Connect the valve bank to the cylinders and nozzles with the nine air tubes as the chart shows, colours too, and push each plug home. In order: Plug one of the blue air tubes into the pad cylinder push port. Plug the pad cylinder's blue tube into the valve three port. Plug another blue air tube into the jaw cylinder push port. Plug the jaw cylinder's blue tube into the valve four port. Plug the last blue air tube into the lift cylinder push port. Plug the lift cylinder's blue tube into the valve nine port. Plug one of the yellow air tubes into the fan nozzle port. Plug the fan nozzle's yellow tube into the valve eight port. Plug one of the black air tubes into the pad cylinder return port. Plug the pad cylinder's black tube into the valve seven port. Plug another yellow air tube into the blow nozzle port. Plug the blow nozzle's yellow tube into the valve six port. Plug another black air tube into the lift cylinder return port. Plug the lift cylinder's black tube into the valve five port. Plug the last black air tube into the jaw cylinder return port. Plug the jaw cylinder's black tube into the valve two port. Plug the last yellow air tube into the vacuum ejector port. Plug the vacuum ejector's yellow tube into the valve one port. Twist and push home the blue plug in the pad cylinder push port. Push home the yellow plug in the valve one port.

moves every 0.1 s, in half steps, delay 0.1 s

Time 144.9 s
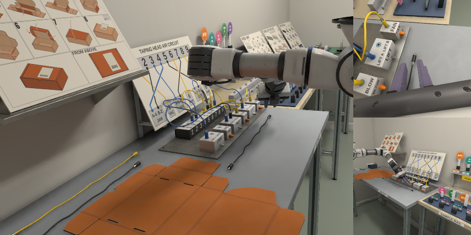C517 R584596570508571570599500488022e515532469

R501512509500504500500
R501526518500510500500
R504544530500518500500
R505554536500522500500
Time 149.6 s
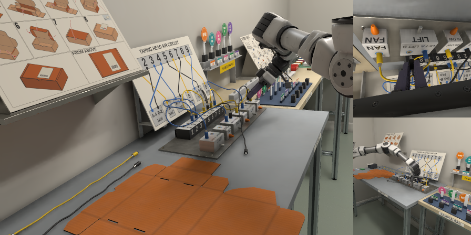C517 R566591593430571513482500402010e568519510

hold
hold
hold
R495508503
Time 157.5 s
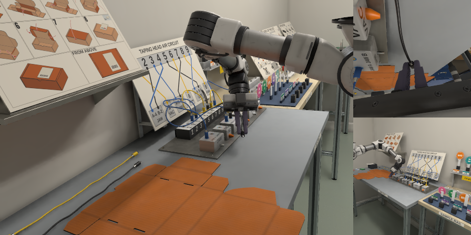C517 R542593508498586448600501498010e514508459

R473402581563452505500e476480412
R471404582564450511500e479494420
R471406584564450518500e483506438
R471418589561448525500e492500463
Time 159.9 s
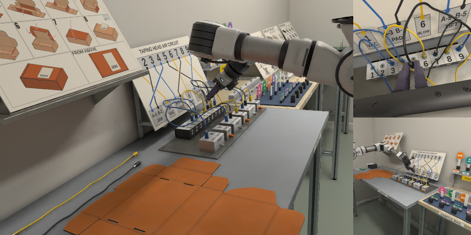C517 R523582569439570536552500586010e517518470

R461524520503500501500
R456532524
R469544518501500502500
R486550508501500502500
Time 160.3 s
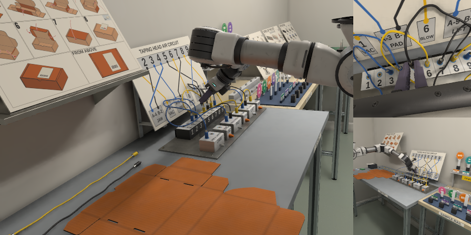C517 R515588573439570537551500586010e517523471

R497546502
R500538500
R500532500
R501528502
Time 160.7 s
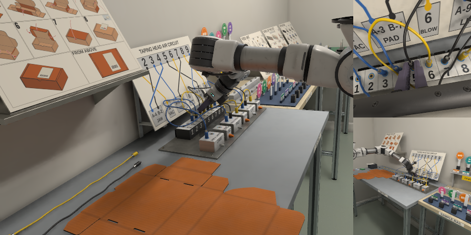C517 R515596573438569537551500586010e517527472

R500528500
R500528500
R500526500
R500518500
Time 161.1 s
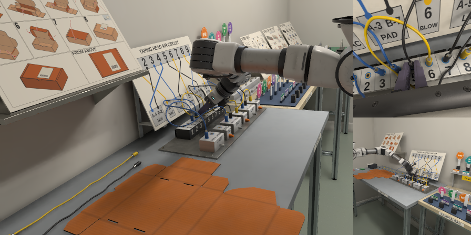C517 R515598573437568538551500586010e517529472

R500506500e501494502
R500494500e500484496
R500492500
hold
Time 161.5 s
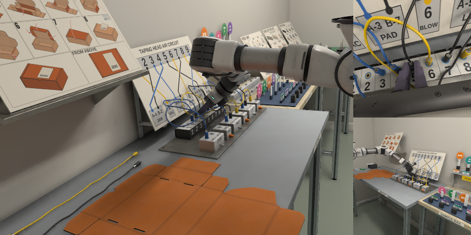C517 R515598573439570537551500586010e517527472

hold
R502498499500500500500
hold
hold
hold
R500500500
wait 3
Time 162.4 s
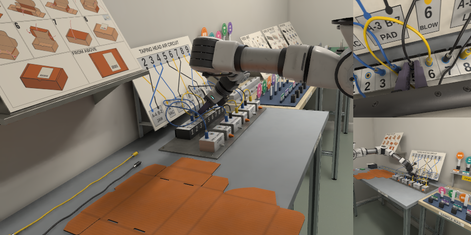C517 R515598573439570537551500586010e517527472

R500500500500500500512
hold
hold
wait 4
R505492497
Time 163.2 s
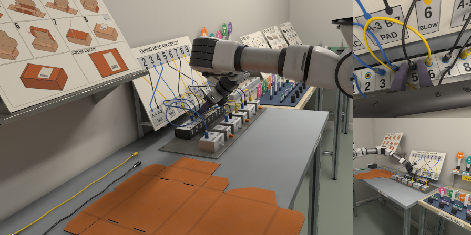C517 R515598573439570537551500586022e517527472

R512480493501500502500
R524460486500500500500
R536442479499500498500
R548422472497500495500
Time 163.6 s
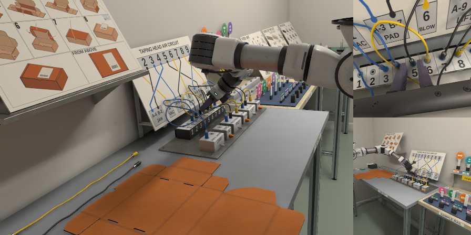C517 R520590571439570537552500586022e517523471

R556406465495500491500
R556398460495502491500
R552398458493504492500
R531416447494510494500
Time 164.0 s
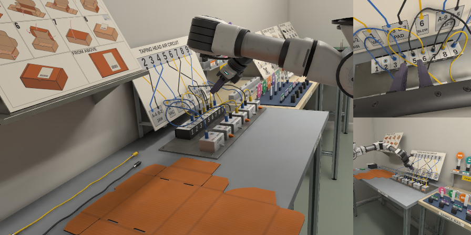C517 R531570563443574535553500585022e517511466

R506436434498518497500e472476421
R473462418500526500500e453506384
R447482406502534503500e450518346
R433496400506540506500
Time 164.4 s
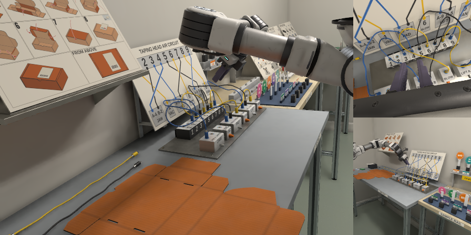C517 R527561547451575544567500574022e509510443

R430500400506540506500
R431500401506540506500
R431500401506540506500
R430502400507540505500e541538316
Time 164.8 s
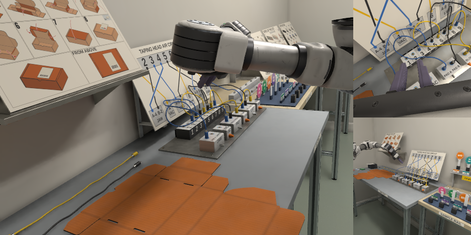C517 R513561526463571560585500552022e508517404

R430502400506542503500e556540330
R432504403508542502500e564544356
R432508408508540502500e562558380
R437524412508542502500
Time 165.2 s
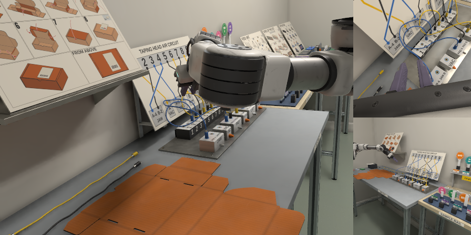C517 R498562506481567572597499526022e520526373

R442546420508542502500
R448570431508544502500
R454588441508544502500
R458600448508544502500
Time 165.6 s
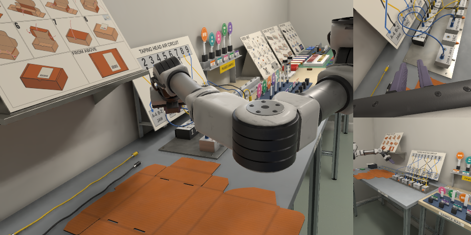C517 R487575491504562579600499495022e527550365

R460602452507542500500
R454594457507536500500
R444578468504530500500
R430558483503522501500
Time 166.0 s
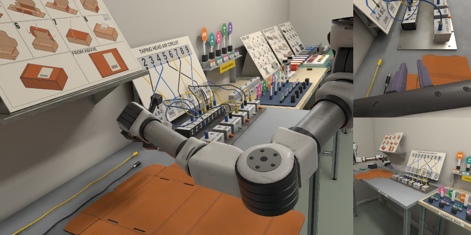C517 R478595482525557578595500470022e527566372

R417538497503512501500
R412524505
R417516509
R433510509
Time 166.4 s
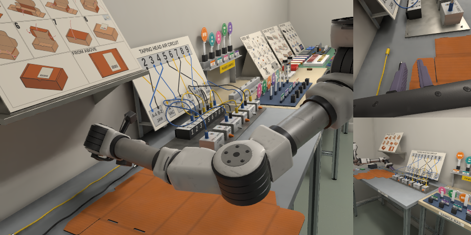C517 R461601483530556577593500464022e518566385

R453506507
R473502504
hold
hold
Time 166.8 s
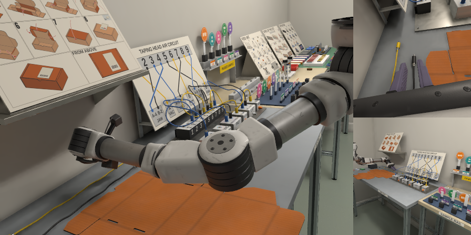C517 R454602484529556577593500464022e515565391

hold
R505512513498508501494
R512524528498518501500
R516538539498522501500
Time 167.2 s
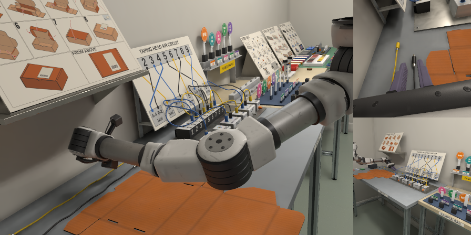C517 R456604486534557575591500459022e513565395

R517542537500520500500
R512534525500512500500
R505522513
R502510503
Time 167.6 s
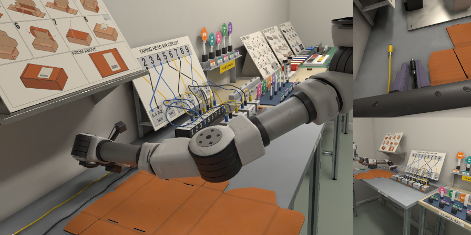C517 R458611492541557571587500451016e511567403

hold
hold
R501502502498502501484
hold
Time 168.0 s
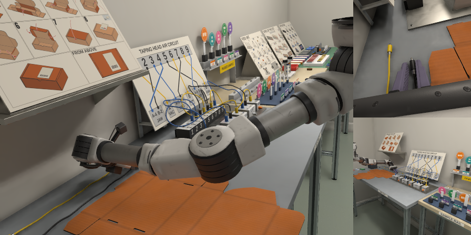C517 R458611492541558571587500450016e511566403

R501502502500500500500
hold
hold
hold
hold
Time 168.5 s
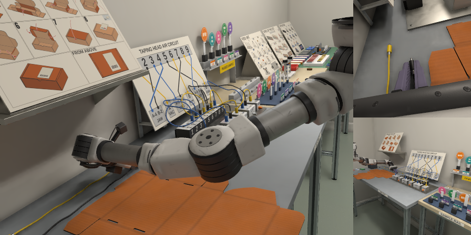C517 R458611492541557571587500450010e511567403

hold
R509496495
R521488488498502501500
R542476473498508501500
R565468460497514502500
R590464445495520503500
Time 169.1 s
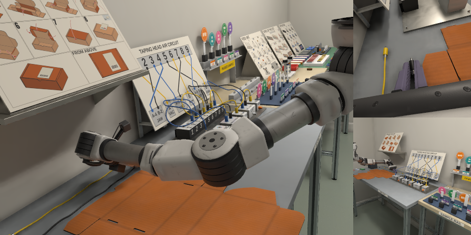C517 R467607487543559568584500446010e515567393

R607460433495526503500
R611454428495528503500
R606444428493530504500
R597432432493530504500e528462437
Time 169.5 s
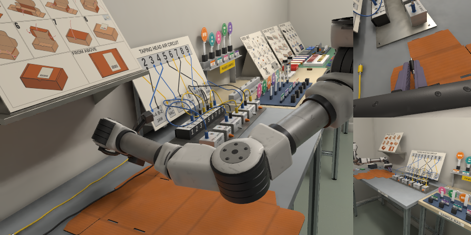C517 R485599475551562559575501434010e523564376

R589422434493530504500e523454445
R581414436495530503500e521452453
R577408437496530505500
R574404436496528505500
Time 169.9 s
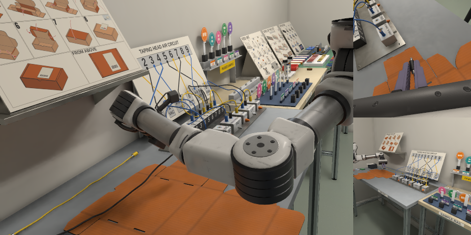C517 R503583462559567545560500420010e528555365

R575406438494528506500
R572410444495528507500e523424464
R569420455494528510500e521406469
R559444486491528519500
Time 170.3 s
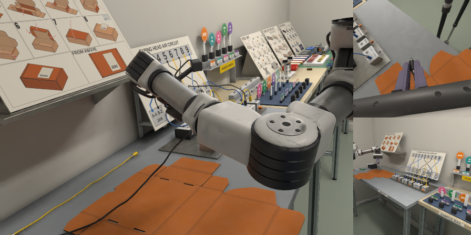C517 R518564450563571531544501410010e533540358

R546472524488528530500
R529508566486526543500
R519530596485524553500
R515544612486524559500
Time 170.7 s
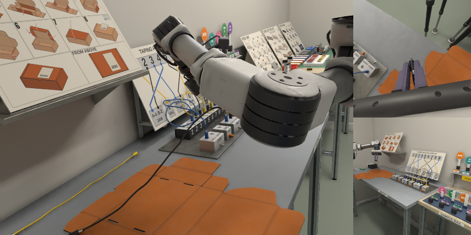C517 R526561457547587513526500403010e524528367

R515548616488524563500e432424618
R513550617493524564500e442426631
R513548617496524565500e446446645
R514548619500524563500e456456662
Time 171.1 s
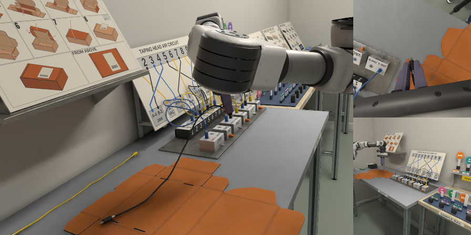C517 R529571480506600500508500400010e511514394

R514550619502524563500e472454674
R512550616504524562500e488462678
R507548607507524559500
R492546590507518547500
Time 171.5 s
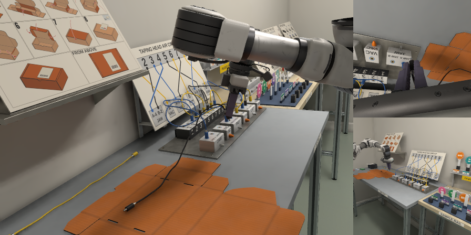C517 R532581504463593504490500400010e508507430

R476542570507514535500
R459534545503508521500
R452526526
R459518513
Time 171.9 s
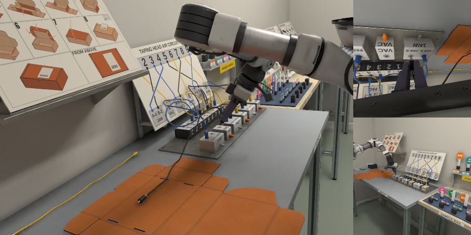C517 R526590517444582510482500402010e509508442

R471512505
R485506502
hold
hold
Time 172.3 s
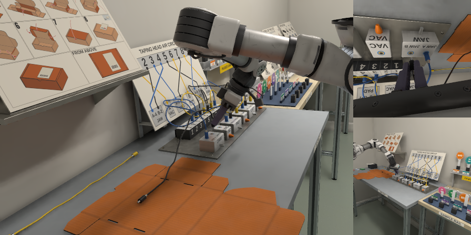C517 R522591518444582510482500402010e509509441

R496506500501500506500
R492516502502500508500
R495524503501500506500
R497528502
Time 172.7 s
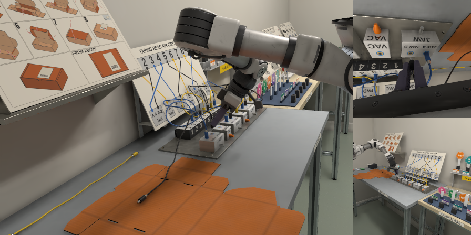C517 R521593518441580511482500402010e508510443

R500530500
R500528500
R500528500
R500530500
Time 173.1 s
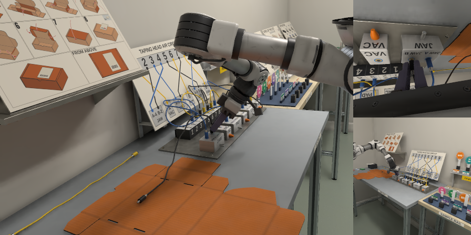C517 R521598518439579511482500402010e508513445

hold
hold
R500508500
R500496500
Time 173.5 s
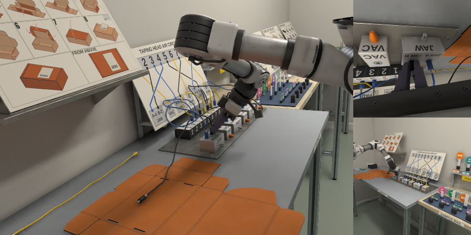C517 R521598518438578511482500402010e508513445

R500494500
hold
hold
R502498499
